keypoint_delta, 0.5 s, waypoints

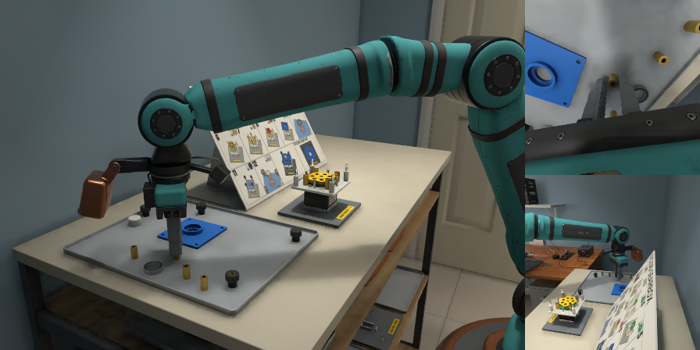R -153 367 708, 0 100 0, 15 0 -99, 19. Base. Camera 399, 0 32 95, 100 0 0

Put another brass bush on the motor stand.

R502478502504500481497500519
